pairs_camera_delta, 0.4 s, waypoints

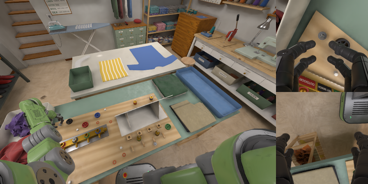R 486 398 540, 0 65 76, -99 8 -7, 126, tips 18 -74 147, 18 74 147, -18 74 147, -18 -74 147. L -624 242 779, 0 65 76, 58 -62 53, 25, tips 18 21 146, 18 -21 146, -18 -20 147, -18 20 146. Base. Camera 828, 0 -65 -76

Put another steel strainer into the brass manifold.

R: position x=+0 y=+0 z=+0 rotation rx=+0.0 ry=-0.1 rz=+0.0 index index_x=+0 index_y=+0 index_z=+0 middle middle_x=+0 middle_y=+0 middle_z=+0 ring ring_x=+0 ring_y=+0 ring_z=+0 | L: position x=-2 y=+25 z=+33 grip=-1 thumb thumb_x=+0 thumb_y=+0 thumb_z=+0 index index_x=+0 index_y=+0 index_z=+0 middle middle_x=+0 middle_y=+1 middle_z=-1 ring ring_x=+0 ring_y=+0 ring_z=+0 | base forward=+0 left=+0 turn_left=+0.0
